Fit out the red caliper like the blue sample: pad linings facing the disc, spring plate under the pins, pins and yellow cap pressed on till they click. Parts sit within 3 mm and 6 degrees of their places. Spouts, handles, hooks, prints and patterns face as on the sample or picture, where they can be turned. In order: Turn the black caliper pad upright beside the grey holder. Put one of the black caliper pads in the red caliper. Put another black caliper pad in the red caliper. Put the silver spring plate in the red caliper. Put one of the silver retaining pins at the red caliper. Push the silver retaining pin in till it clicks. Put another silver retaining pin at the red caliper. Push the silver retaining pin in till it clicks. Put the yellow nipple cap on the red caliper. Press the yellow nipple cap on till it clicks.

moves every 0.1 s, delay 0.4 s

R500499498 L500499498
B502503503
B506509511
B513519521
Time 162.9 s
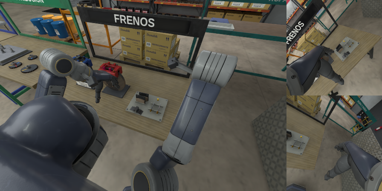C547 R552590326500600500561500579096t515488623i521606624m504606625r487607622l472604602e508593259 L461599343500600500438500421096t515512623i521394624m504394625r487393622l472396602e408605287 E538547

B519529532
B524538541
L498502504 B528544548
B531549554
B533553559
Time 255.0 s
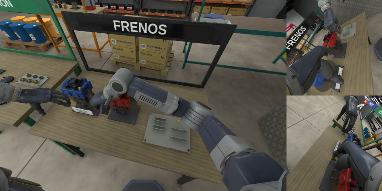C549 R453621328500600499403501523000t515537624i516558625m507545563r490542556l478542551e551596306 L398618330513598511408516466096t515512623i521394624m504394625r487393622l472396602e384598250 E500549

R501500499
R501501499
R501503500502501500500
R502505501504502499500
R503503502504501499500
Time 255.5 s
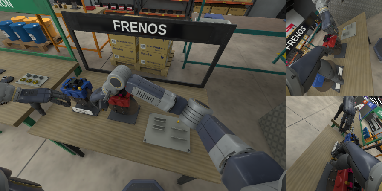C549 R452621332500600500403500523000t515537624i516558625m507545563r490542556l478542551e549595307 L398618330513598511408516466096t515512623i521394624m504394625r487393622l472396602e384598250 E500549

R503501503
R503500505
R502499505
R502499506
R503499505
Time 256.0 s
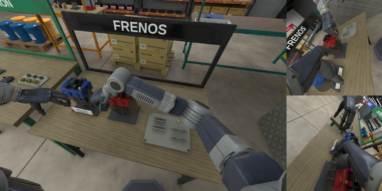C549 R453623333501600504403500524000t515537624i516558625m507545563r490542556l478542551e549595306 L398618330513598511408516466096t515512623i521394624m504394625r487393622l472396602e384598250 E500549

R503499503
hold
hold
hold
R502499506t503521492i504478491r500501500
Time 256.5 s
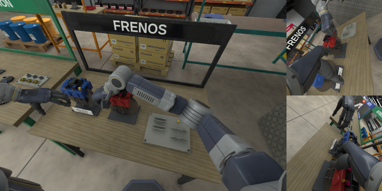C549 R454623336501600504403500524000t515537624i516558625m507545563r490542556l478542551e549595307 L398618330513598511408516466096t515512623i521394624m504394625r487393622l472396602e384598250 E500549

R504500513501499500500t504529487i506472486
R505499516t504529486i506471485
R505499516t504530486
R504499516501500500500
R504499514i506471485
R504499507
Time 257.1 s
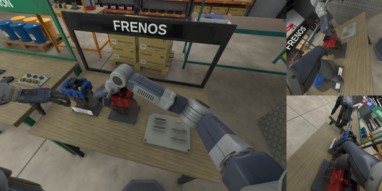C549 R454623339501600505403500524000t515537624i516558625m507545563r490543556l478542551e549594307 L398618330513598511408516466096t515512623i521394624m504394625r487393622l472396602e384598250 E500549

R503499501t501523491i504478490
Rt500508497i501492497
Rt500499500i500501500
Rt500498500i499502500
Rt499497500i499503500
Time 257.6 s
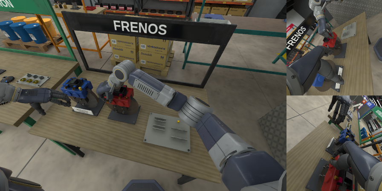C549 R455623346501600505403500523000t517537624i516557625m507545563r490543556l478542551e548593308 L398618330513598511408516466096t515512623i521394624m504394625r487393622l472396602e384598250 E500549

R502500500t499496500i499503500
Rt499494500i499505500m500499505r500499502l500499501
Rt499495500m500499504r500498506l501498505
Rt499497500i500502500m500499507r500499504l500499504
Rr500499503l500499503
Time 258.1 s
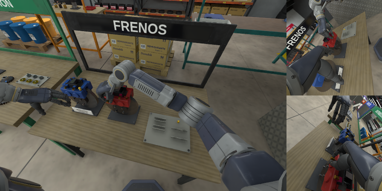C549 R456623346501600506403500523003t517535624i516561626m507545563r490543556l478542551e549593308 L398618330513598511408516466096t515512623i521394624m504394625r487393622l472396602e384598250 E500549

R501499497m500501504r500500502l500500502
R499499489497500501500m499501503
R496500481494499501500r500500502l501500502e500501499
R494502479496499501500m500500502r500500502
R493503482r500500502l500500502
